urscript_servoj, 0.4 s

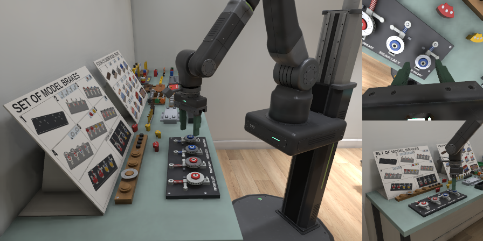R joints -3 38 103 0 39 -12, 479 -42 66, 0 0 -100, 27 -96 0, 54. Torso joints 472. Base. Camera 825 612 405, -40 -83 -38, -90 43 0
servoj([-0.0548, 0.6656, 1.7929, 0.0042, 0.6799, -0.2173])
rq_move(130)
set_torso([0.472])
set_base([0.000, 0.000, 0.0000])

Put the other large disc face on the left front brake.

servoj([-0.1194, 0.7522, 1.5262, 0.0035, 0.8619, -0.1526])
